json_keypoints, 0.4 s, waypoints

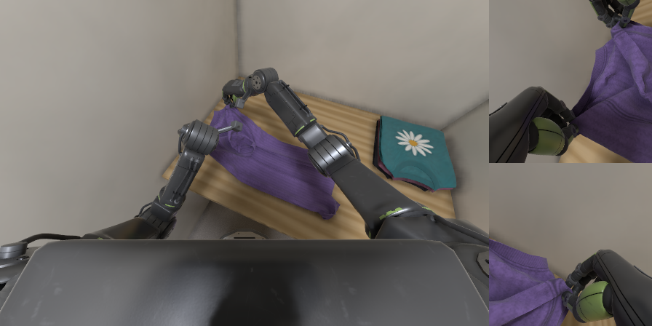R 644 56 174, 21 13 -97, 54 81 23, 0, tips 16 45 121, 20 60 126, 4 56 125, -13 52 122, -27 54 109. L 436 158 175, 6 14 -99, -89 -45 -12, 0, tips 18 -51 120, 20 -63 127, 3 -51 123, -13 -50 122, -28 -52 110. Base. Head 0 60. Camera 91 1 647, 50 0 -87, 0 -100 0
{"right": {"points": [618.8, 40.5, 290.0, 638.9, 47.8, 171.5, 649.8, 64.0, 176.0], "thumb": [16.2, 45.3, 121.3], "index": [20.0, 60.0, 125.7], "middle": [3.9, 56.2, 124.8], "ring": [-12.6, 52.3, 121.9], "little": [-27.1, 53.7, 109.4]}, "left": {"points": [428.3, 141.1, 293.5, 427.2, 153.1, 173.7, 444.9, 162.1, 176.1], "thumb": [18.4, -51.2, 119.9], "index": [20.4, -62.7, 127.2], "middle": [3.3, -50.6, 122.8], "ring": [-12.8, -49.7, 121.8], "little": [-27.6, -51.7, 109.6]}, "base": [0.0, 0.0, 0.000], "head": [-0.001, 1.046]}

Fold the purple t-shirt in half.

{"right": {"points": [620.9, 39.5, 313.0, 642.6, 52.6, 195.3, 653.3, 68.6, 200.7], "thumb": [18.2, 59.8, 114.0], "index": [19.7, 43.8, 119.6], "middle": [4.7, 51.0, 122.4], "little": [-27.2, 54.1, 109.4]}, "left": {"points": [429.6, 139.1, 317.5, 430.5, 157.7, 198.5, 448.4, 166.0, 201.6], "thumb": [21.4, -79.9, 100.2], "index": [19.6, -31.2, 113.1], "middle": [4.4, -43.8, 119.1], "ring": [-12.8, -49.6, 121.8], "little": [-27.5, -52.1, 109.6]}, "base": [-0.1, 0.1, 0.000], "head": [-0.003, 1.045]}
